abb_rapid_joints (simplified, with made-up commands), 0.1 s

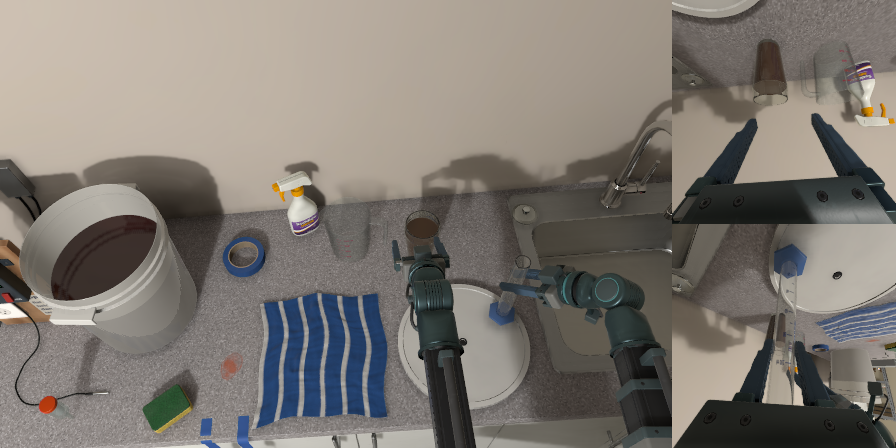R joints 33 51 39 40 -60 -60, 633 -392 1107, 72 20 -67, -27 96 0, 31. L joints -30 111 168 0 -34 1, 809 -272 1133, 72 -41 -56, 50 87 0, 80. Torso joints 778. Camera 329 138 2149, 51 -24 -83, -53 -84 -9
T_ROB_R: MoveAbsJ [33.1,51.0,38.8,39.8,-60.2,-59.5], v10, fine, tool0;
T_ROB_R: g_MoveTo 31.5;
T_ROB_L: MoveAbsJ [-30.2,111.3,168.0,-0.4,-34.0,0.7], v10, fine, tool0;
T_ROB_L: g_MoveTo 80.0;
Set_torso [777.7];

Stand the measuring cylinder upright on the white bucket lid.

T_ROB_R: MoveAbsJ [34.0,38.5,26.4,42.2,-64.2,-64.5], v500, fine, tool0;
T_ROB_R: g_MoveTo 21.7;
T_ROB_L: MoveAbsJ [-30.2,111.5,168.3,-0.4,-34.1,0.7], v20, fine, tool0;
